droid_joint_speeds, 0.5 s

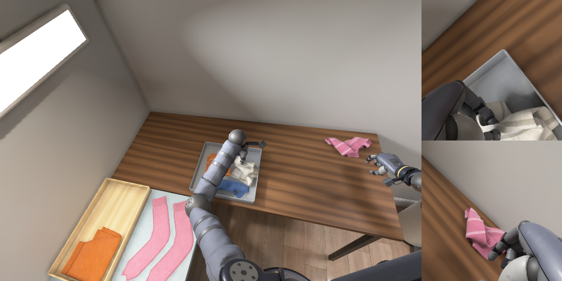R joints 47 54 -57 92 51 -33 24, 648 -266 84, 28 15 -95, 91 27 31, 17, tips 15 24 124, 15 69 125, 6 43 74, -10 40 66, -22 39 59. L joints 51 38 -40 80 49 -90 21, 599 293 82, -36 2 -93, -93 4 36, 0, tips 12 -40 123, 17 -54 124, 6 -45 62, -10 -43 56, -22 -41 51. Torso joints 671. Base. Camera 54 213 972, 58 24 -78, 21 -97 -14

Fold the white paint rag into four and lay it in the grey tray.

[0.00, 0.00, 0.00, 0.00, 0.00, 0.00, 0.00, 0.82, 0.000, 0.000, 0.000, 0.000, 0.000, 0.000, 0.000, 0.000, 0.000, 0.000, 0.000, 0.000, 0.000, 0.000, 0.000, 0.19, -0.29, -0.10, -0.71, -0.02, 0.08, -0.28, 1.00, 0.000, 0.000, 0.000, 0.000, 0.000, 0.000, 0.000, 0.000, 0.000, 0.000, 0.000, 0.000, 0.000, 0.000, 0.000, 0.000, 0.000, 0.000, 0.000]
